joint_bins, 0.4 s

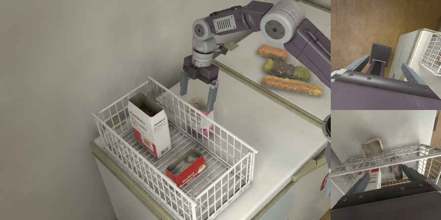R joints 79 47 73 16 59 91, 212 -643 240, 24 1 -97, -4 100 0, 110. L joints -48 12 110 0 58 48, 276 -54 324, 0 0 -100, 0 -100 0, 110. Torso joints 781. Camera 865 88 1189, -41 -58 -71, -75 66 -10

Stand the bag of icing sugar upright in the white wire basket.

146 168 76 113 143 115 255 128 128 129 128 128 127 255 128
